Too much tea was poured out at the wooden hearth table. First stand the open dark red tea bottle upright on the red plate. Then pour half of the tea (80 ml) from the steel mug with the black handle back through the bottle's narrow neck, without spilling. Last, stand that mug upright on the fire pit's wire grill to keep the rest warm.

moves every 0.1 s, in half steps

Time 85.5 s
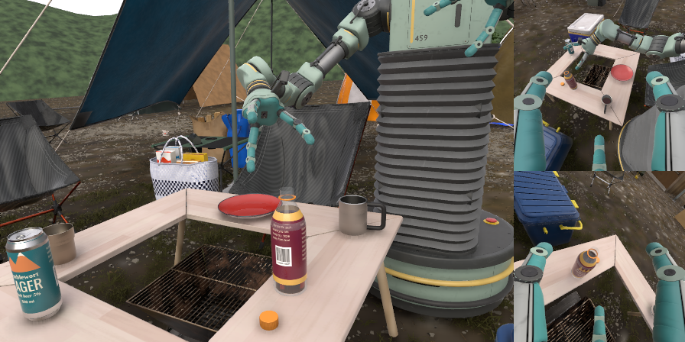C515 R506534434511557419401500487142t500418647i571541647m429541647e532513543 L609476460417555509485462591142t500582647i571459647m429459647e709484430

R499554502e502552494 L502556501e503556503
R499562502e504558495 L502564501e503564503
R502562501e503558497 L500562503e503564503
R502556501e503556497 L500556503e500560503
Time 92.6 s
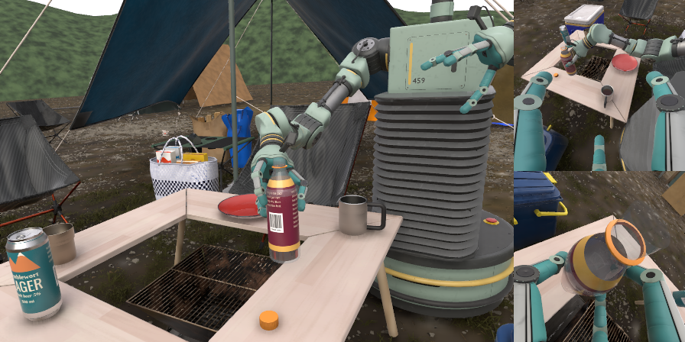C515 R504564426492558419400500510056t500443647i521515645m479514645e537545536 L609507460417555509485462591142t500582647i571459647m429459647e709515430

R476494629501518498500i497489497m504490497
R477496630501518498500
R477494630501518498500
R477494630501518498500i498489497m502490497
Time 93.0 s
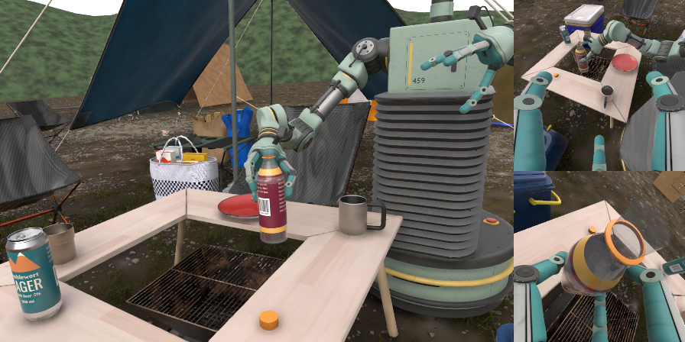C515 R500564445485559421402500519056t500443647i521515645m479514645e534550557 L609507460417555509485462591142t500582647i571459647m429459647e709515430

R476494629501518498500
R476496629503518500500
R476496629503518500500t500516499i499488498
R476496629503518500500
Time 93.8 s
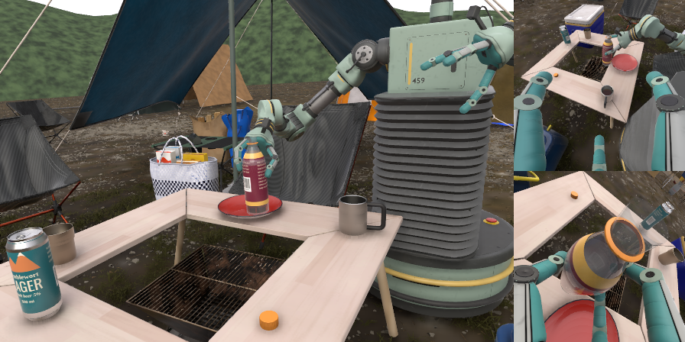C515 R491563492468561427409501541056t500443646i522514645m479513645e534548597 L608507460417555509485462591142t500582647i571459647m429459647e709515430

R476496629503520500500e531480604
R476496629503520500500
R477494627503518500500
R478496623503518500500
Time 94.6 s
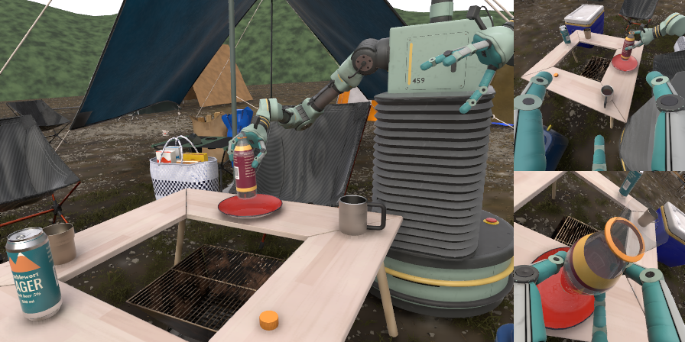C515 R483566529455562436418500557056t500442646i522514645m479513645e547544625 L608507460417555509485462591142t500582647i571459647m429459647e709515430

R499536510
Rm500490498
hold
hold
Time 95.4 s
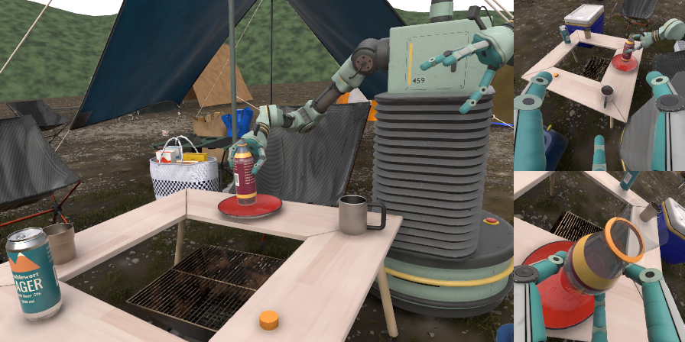C515 R483571530455562436419500558056t500442646i522514645m478513645e550546624 L608507460417555509485462591142t500582647i571459647m429459647e709515430

hold
hold
hold
hold
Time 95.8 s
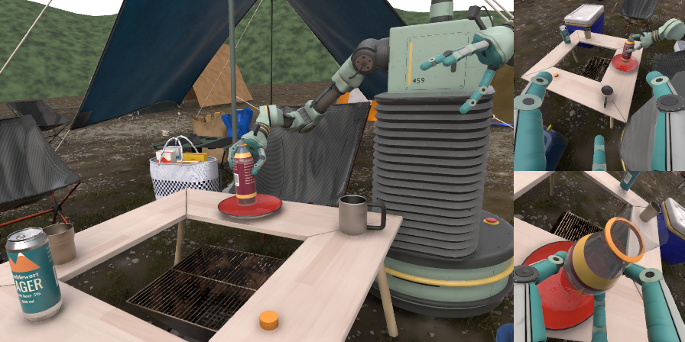C515 R483571530455562436419500558056t500442646i522514645m478513645e550546624 L608507460417555509485462591142t500582647i571459647m429459647e709515430

R503500500
R503506500
R503510500
R502510501
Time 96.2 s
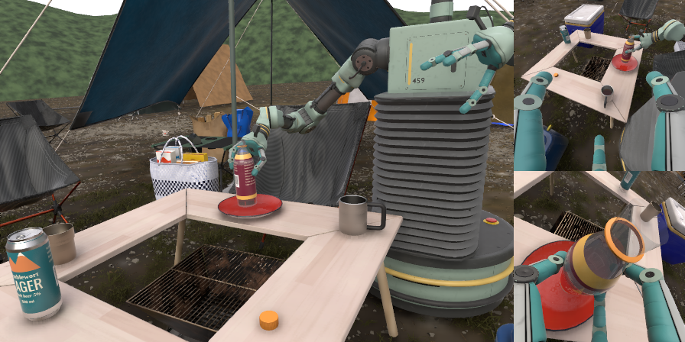C515 R483573530455562436419500558056t500442646i522514645m478513645e550547624 L608507460417555509485462591142t500582647i571459647m429459647e709515430

R502510501
R502510501
R502510501
R502510501
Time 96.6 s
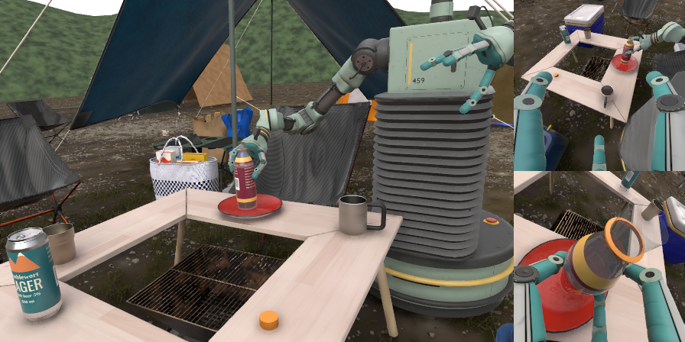C515 R483575530455562436418500558056t500442646i522514645m478513645e551548624 L608507460417555509485462591142t500582647i571459647m429459647e709515430

R502510501
R502510501
R502496501
hold
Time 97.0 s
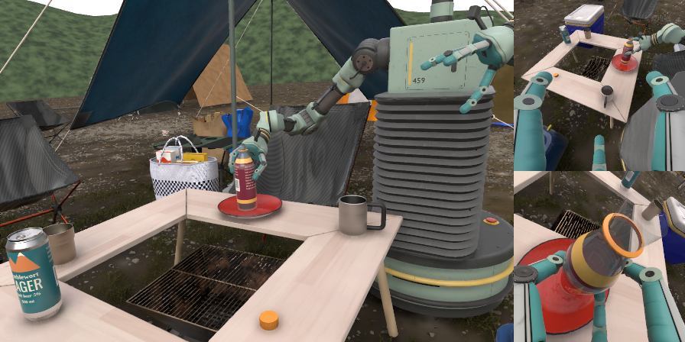C515 R483576530455562436419500558057t500442646i523512645m479513644e552548623 L609507460417555509485462591142t500582647i571459647m429459647e709515430

hold
hold
hold
hold
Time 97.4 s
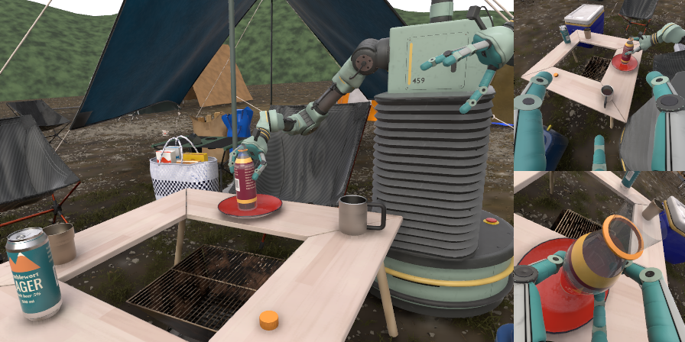C515 R483576530455562436419500558057t500442646i523513645m479513644e551548623 L608507460417555509485462591142t500582647i571459647m429459647e709515430

Rt500511500i498495499m501496500
Rt500503500i500498500m500499500
Rt500499500i501500500m499500500
Rt500497500i502500500m498501500
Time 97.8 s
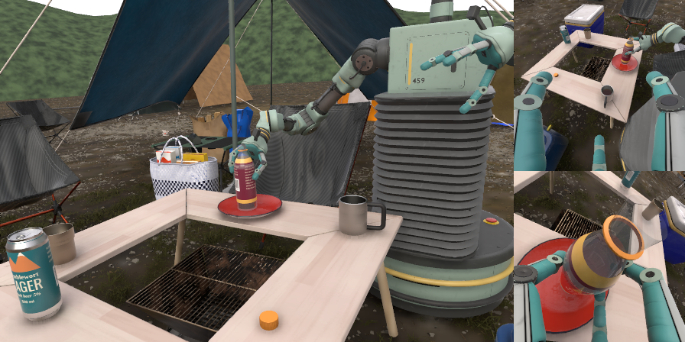C515 R483576530455562436419500558058t500441646i523514646m479513645e551548624 L608507460417555509485462591142t500582647i571459647m429459647e709515430

Rt500497500i504501500m496501500
Rt500496500i507503500m492504500
Rt500488500i525513500m477512501
Rt500481500i532518501m469518502
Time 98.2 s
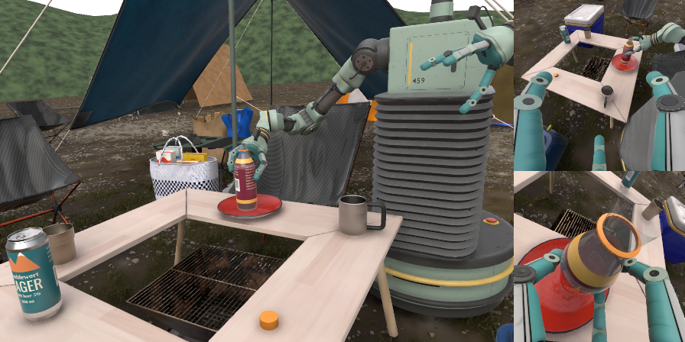C515 R483576530455562436418500558069t500436646i528516646m473516645e551548623 L608507460417555509485462591142t500582647i571459647m429459647e709515430

Rt500486501i534520501m466520502
Rt500492501i525515501m473516501
Rt500497500i517510499m481511499
hold
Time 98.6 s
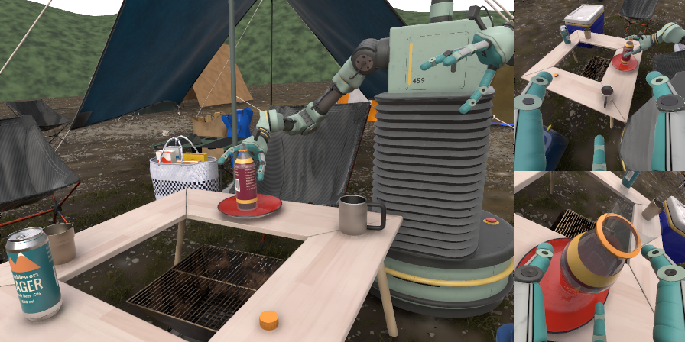C515 R483576530455562436419500558141t500418647i567539648m434539648e551548624 L608507460417555509485462591142t500582647i571459647m429459647e709515430

hold
hold
Rt500501500
R502496501t500501500
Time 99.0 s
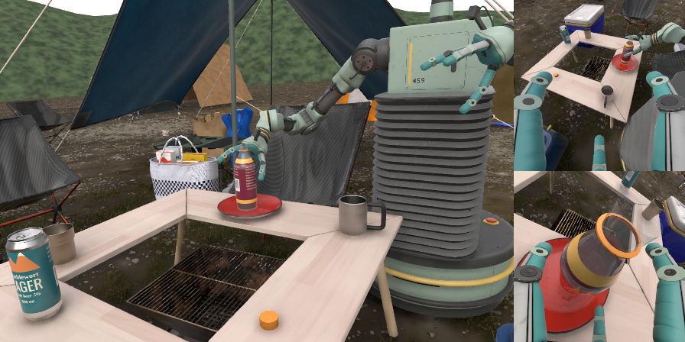C515 R483575530455562436419500558142t500418647i570540647m429541647e551548624 L608507460417555509485462591142t500582647i571459647m429459647e709515430

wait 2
R502496501
hold
R503496503
hold
R505492504
R509486511
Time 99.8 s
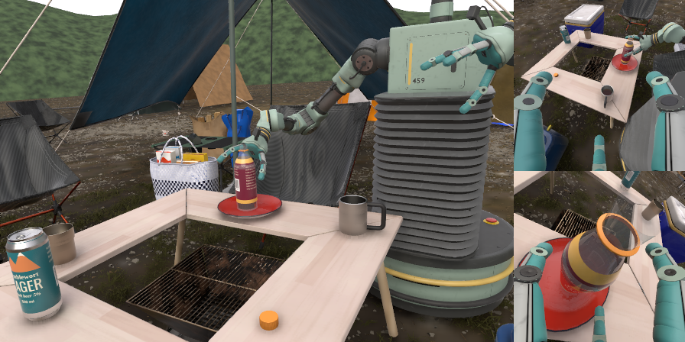C515 R484575530455562436418500558142t500418647i570540647m429541647e552548624 L608507460417555509485462591142t500582647i571459647m429459647e709515430

R518476523
R532460543
R545444556
R560428556500498503500
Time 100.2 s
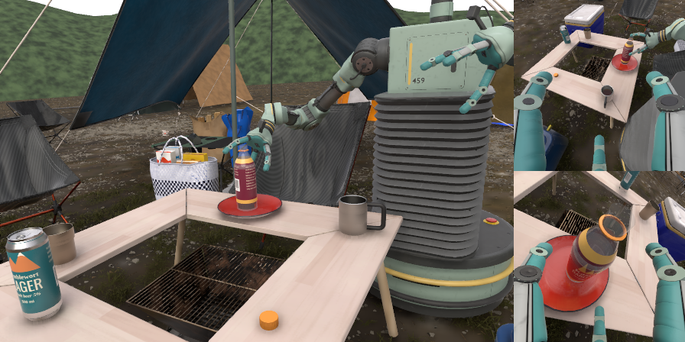C515 R489568537455562436419500558142t500418647i570540647m429541647e555544630 L608507460417555509485462591142t500582647i571459647m429459647e709515430

R571422533500496503500
R580422491501492506500
R575430451499490507500
R556438414499486510500
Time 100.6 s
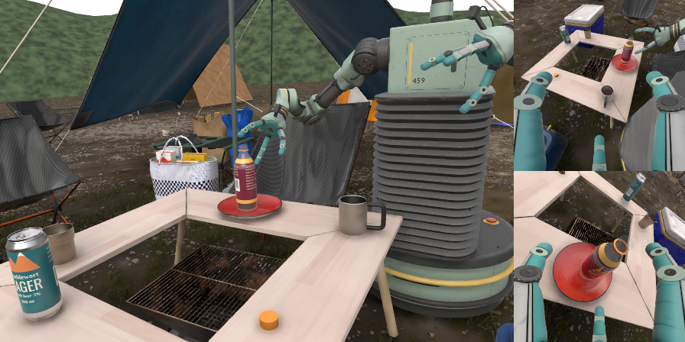C515 R502556535455561434416497554142t500418647i570540647m429541647e557540636 L609507460417555509485462591142t500582647i571459647m429459647e709515430

R536444395499484510500
R527452384500480513500
R528456383500476513500
R538462383501472514500e413486411
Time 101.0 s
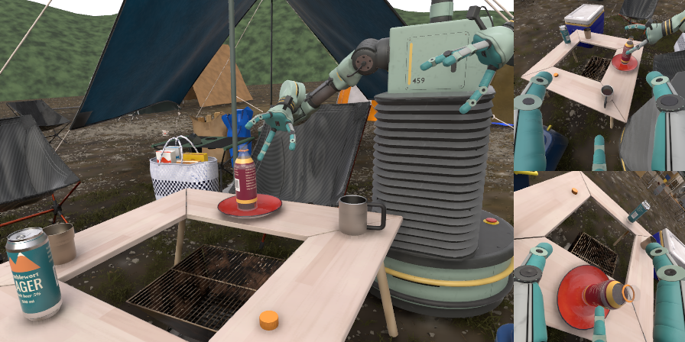C515 R506549518458558430412492546142t500418647i570540647m429541647e542538625 L608507460417555509484462591142t500582647i571459647m429459647e709515430

R547466388503468513500
R559478401507466511500
R567492420510464506500
R576510444517462501500
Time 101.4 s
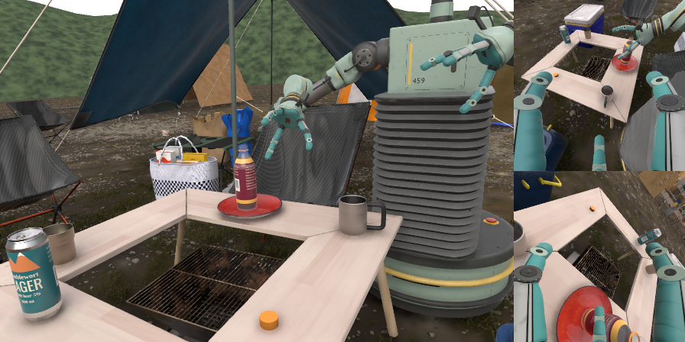C515 R517546499470559425405484525142t500418647i570540647m429541647e530535610 L608507460417555509484462591142t500582647i571459647m429459647e709515430

R579522462521462497500
R583528473522462495500
R585530480524462494500
R585530482524462494500
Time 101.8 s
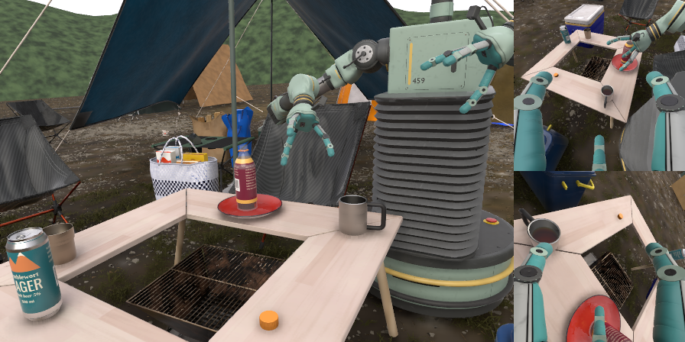C515 R531551494488569429401485502142t500418647i570540647m429541647e524533602 L608507460417555509485462591142t500582647i571459647m429459647e709515430

R584530487524462494500
R580530489522462495500e491512443
R574532486522462495500e494518438
R559538476524462494500e497522429
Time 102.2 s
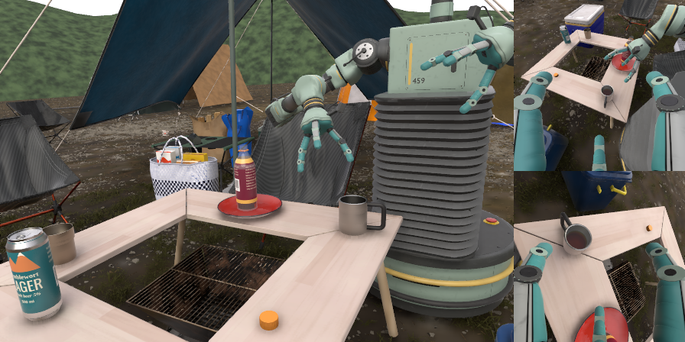C515 R543556492503577437403488481142t500418647i570540647m429541647e522534592 L608507460417555509485462591142t500582647i571459647m429459647e709515430

R545542468524462494500
R535546461524464494500
R531544460522466495500
R527538465518470497500
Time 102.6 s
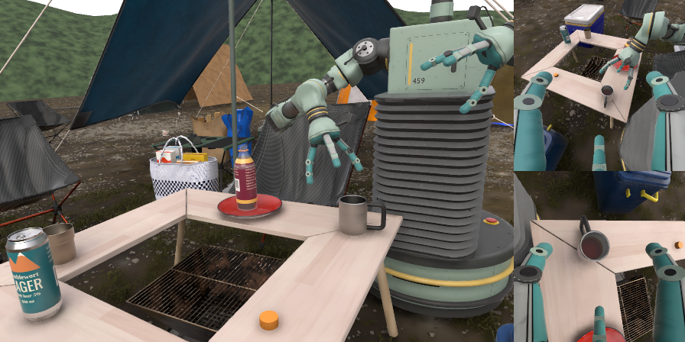C515 R551565486518585451409496459142t500418647i570540647m429541647e522537579 L608507460417555509484462591142t500582647i571459647m429459647e709515430

R522528474514476499500
R513516485508486499500
hold
hold
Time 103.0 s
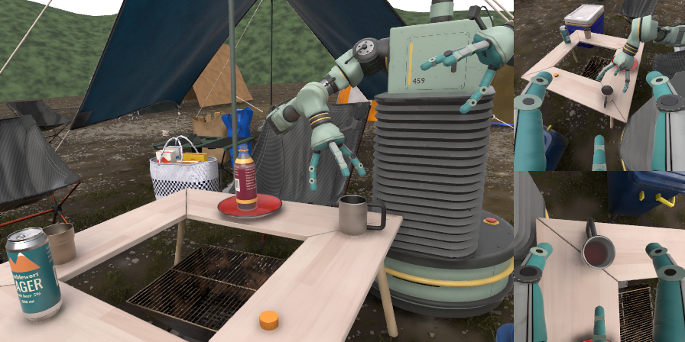C515 R553569483524588459414500450142t500418647i570540647m429541647e522538572 L609507460417555509485462591142t500582647i571459647m429459647e709515430

hold
hold
hold
R500498503
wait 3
R504518493t500505500i496498500m504497500
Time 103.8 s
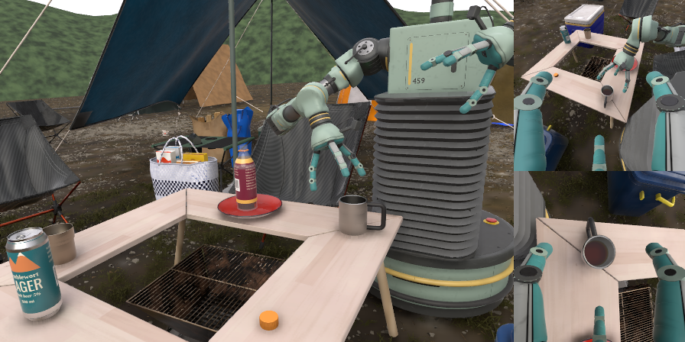C515 R553569483524588458414500450142t500418647i570540647m429541647e522538572 L609507460417555509485462591142t500582647i571459647m429459647e709515430

R508538484
R513558475t500505500i496498500m504498500e535548483
R516564472t500504500i496498500m504498500
R516568472500500500500i496498500m504498500
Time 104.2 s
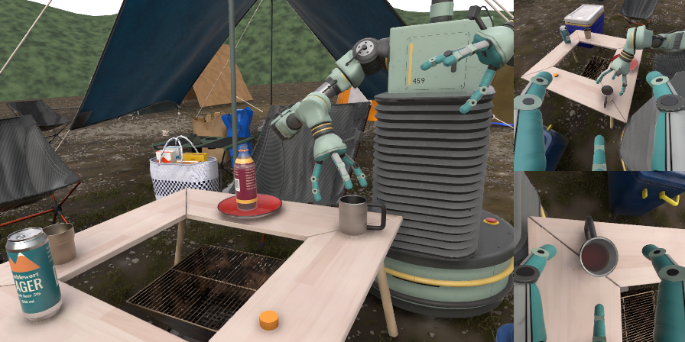C515 R555577480524588459414500450135t500424647i565538647m434538647e527544570 L609507460417555509485462591142t500582647i571459647m429459647e709515430

R516566472t500503500i496498500
R513560475t500503500i497498500m503498500
R512550479t500503500i497498500m503498500
R507530488t500503500i497498500m503498500
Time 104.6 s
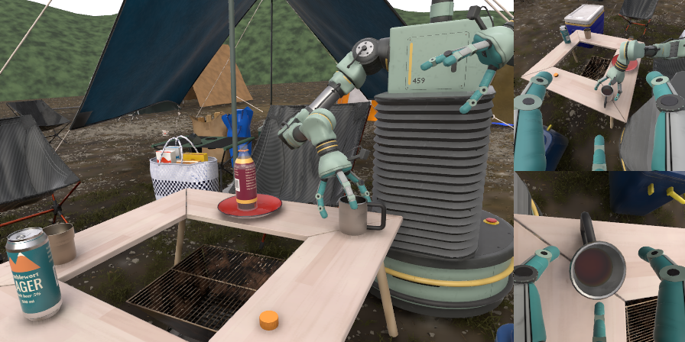C515 R557588475524588459414500450125t500429647i561535647m439535647e532551567 L609507460417555509485462591142t500582647i571459647m429459647e709515430

Rt500503500i497498500m503498500
Rt500503500i497498500m503498500
Rt500503500i497498500m503498500
Rt500503500i497498500m503498500
Rt500503500i497498500m504498500
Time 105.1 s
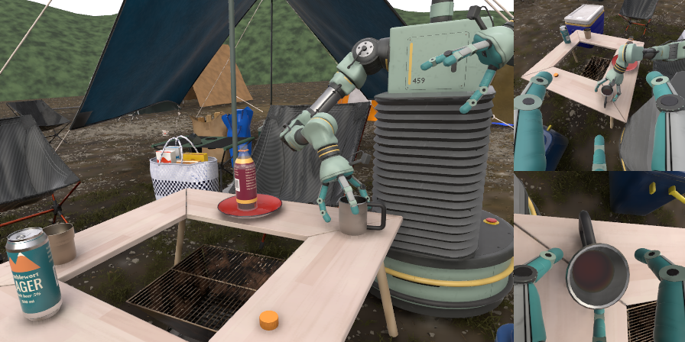C515 R558590474524588459414500450116t500433647i556533647m443533647e534552567 L609507460417555509485462591142t500582647i571459647m429459647e709515430

Rt500503500i497498500
Rt500503500i496498500m504498500
R500498500t500503500m504498500
Rt500503500i496498500
Rt500503500i496498500m504498500
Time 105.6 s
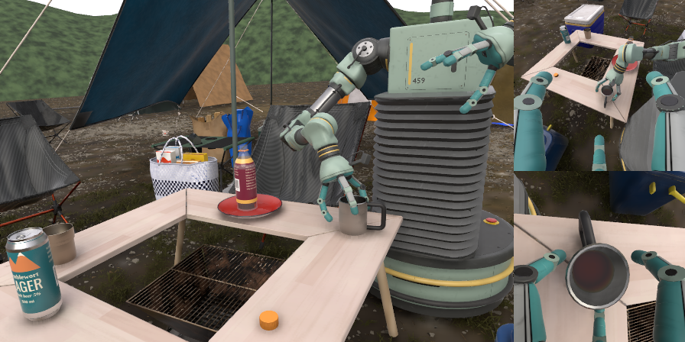C515 R558590474524588459414500450104t500438647i551530647m449530647e534552567 L609507460417555509485462591142t500582647i571459647m429459647e709515430

Rt500503500i496498500m504498500
Rt500504500i496498500m504498500
Rt500504500i496498500m504498500
Rt500504500i496498500m504498500
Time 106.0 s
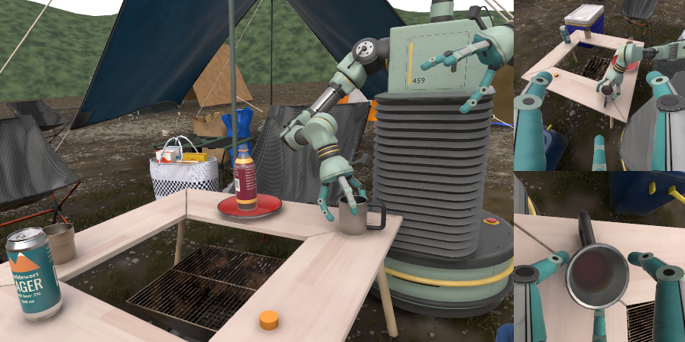C515 R558590474524588459414500450095t500443647i547527647m453527647e534552567 L609507460417555509485462591142t500582647i571459647m429459647e709515430

Rt500503500i496498500m504497500
Rt500503500i496497500m504497500
Rt500503500i496497500m504497500
Rt500504500i496497500m504498500
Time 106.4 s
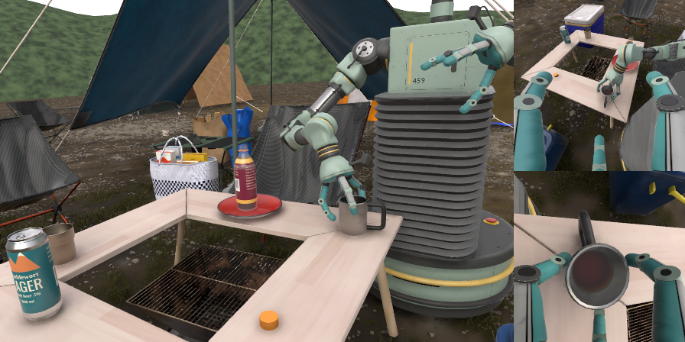C515 R558590474524588459414500450086t500446647i543525647m457525647e534552567 L609507460417555509485462591142t500582647i571459647m429459647e709515430

Rt500504500i496498500m504498500
Rt500499500i496498500m504498500
Ri496498500m504498500
Ri496497500m504497500
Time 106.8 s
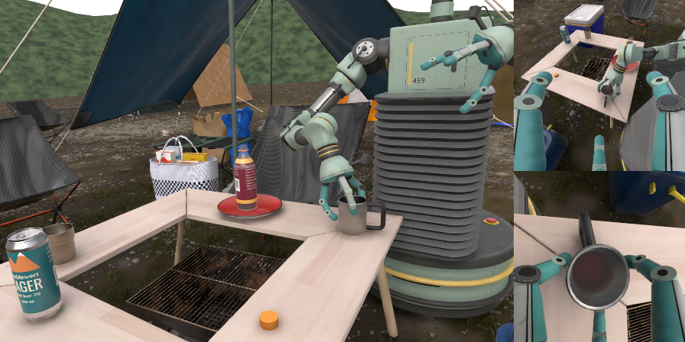C515 R558590474524588459414500450079t500446647i538522647m462522647e534552567 L609507460417555509485462591142t500582647i571459647m429459647e709515430

Ri496497500m504497500
Ri495497500m505497500
Ri499500500m505498500
Rt500505500i494497499m506497499
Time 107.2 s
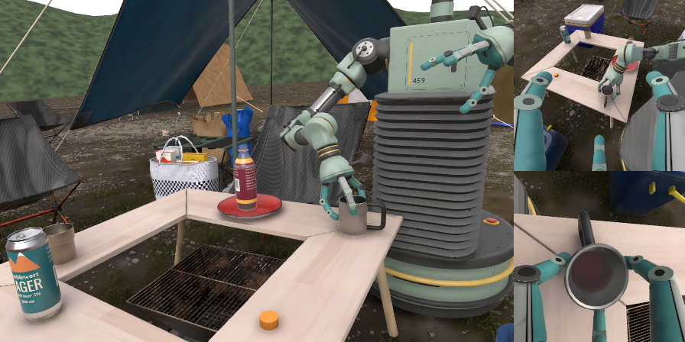C515 R558590474524588459414500450075t500446647i536521647m465520647e534552567 L609507460417555509485462591142t500582647i571459647m429459647e709515430

Rt500513499i486492496m514492496
Rt500520498i477487492m522487492
Rt500521497i476486491m523486491
Rt500520497i478486492
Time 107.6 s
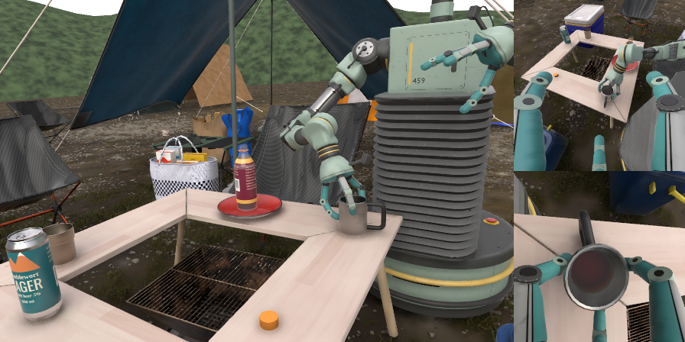C515 R558590474524588459414500450070t500448647i533520646m467519646e534552567 L609507460417555509485462591142t500582647i571459647m429459647e709515430

hold
hold
R502480501502500501500
R500462500504500501500
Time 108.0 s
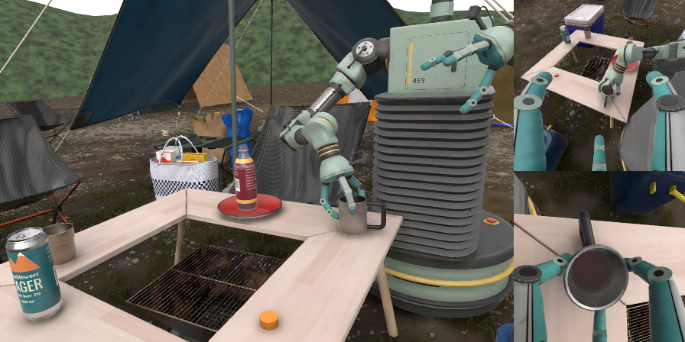C515 R558589474524588459414500450069t500448647i532520646m468520646e533552566 L609507460417555509485462591142t500582647i571459647m429459647e709515430

R497434500507500504500
R489416501509502505500e463450464
R462404508506504505500e455442478
R436404511503506503500i481485492m520486492
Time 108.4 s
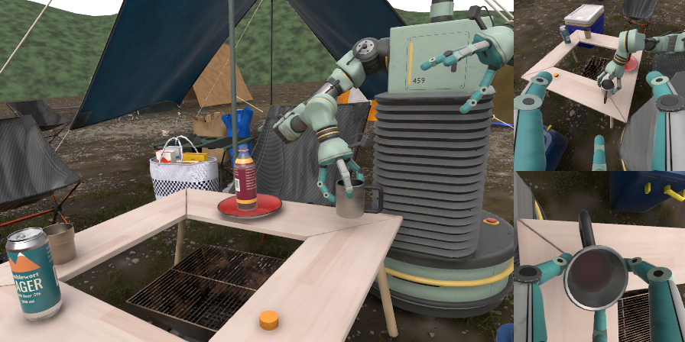C515 R554576475521590463413500451069t500448647i532520646m468520646e528544562 L609507460417555509485462591142t500582647i571459647m429459647e709515430

R412408518497508500500
R404412519496510499500
R400416520496510499500
R398418522496510499500
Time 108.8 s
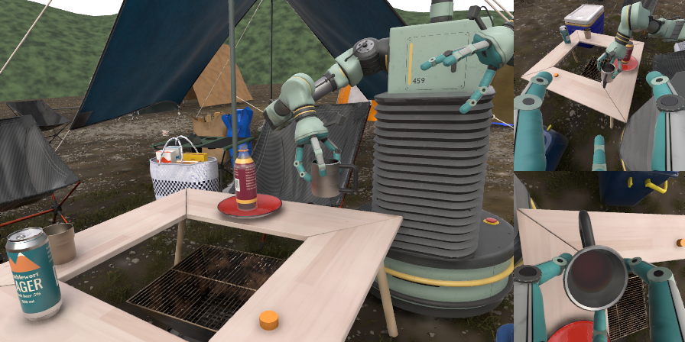C515 R538562478519590460410499456069t500448647i532520646m468520646e519533566 L608507460417555509485462591142t500582647i571459647m429459647e709515430

R396426528493510499500i481484493m519485492e472450539
R392434535493512499500e478458545
R390442541493512499500e483462548
R389446545494512501500e486462545
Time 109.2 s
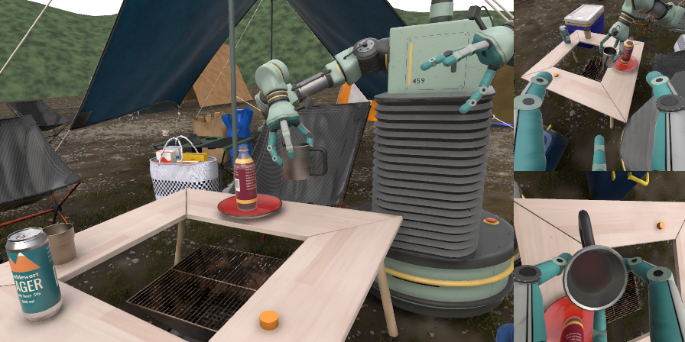C515 R522552482517588456408498461069t500448647i532520646m468519646e515525574 L608507460417555509485462591142t500582647i571459647m429459647e709515430

R388452550494512501500
R390460554494512501500
R389472561493512499500i482484493
R391482565493512499500
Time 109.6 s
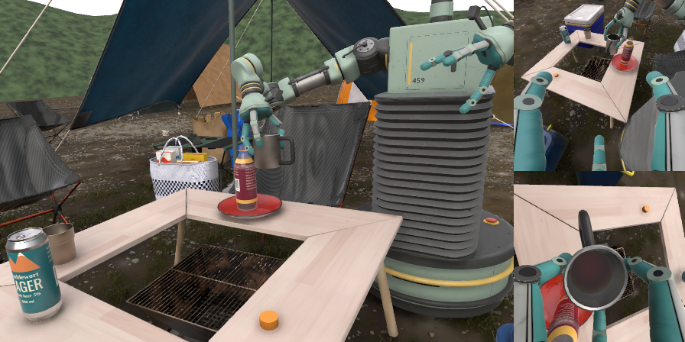C515 R500546492514586451405497468069t500448647i532519646m468519646e513519583 L608507460417555509485462591142t500582647i571459647m429459647e709515430

R398490569490512499500e503488549
R411494566489512501500
R445498556482508500500
R478500545476506501500
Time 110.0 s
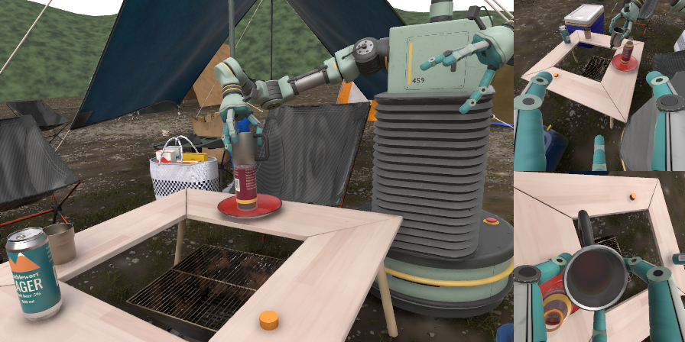C515 R486545503511582444403495474069t500447646i532519646m468519646e514517592 L608507460417555509485462591142t500582647i571459647m429459647e709515430

R505502535472502500500i483484493m518485493
R517500530470500501500
R519500527472500503500
R519500524473500501500
